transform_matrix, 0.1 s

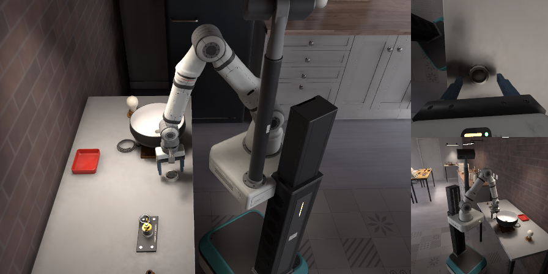R 206 357 43, 1 1 -100, 33 94 1, 80. Base. Camera -765 840 1191, 62 -42 -67, -54 -84 2
matrix: -0.945 0.327 0.005 0.206 0.327 0.945 0.008 0.357 -0.003 0.009 -1.000 0.043; gripper: 0.080
base: 0.000 0.000 0.000

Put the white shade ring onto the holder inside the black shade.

matrix: -0.948 0.318 0.003 0.206 0.318 0.948 0.006 0.357 -0.001 0.007 -1.000 0.041
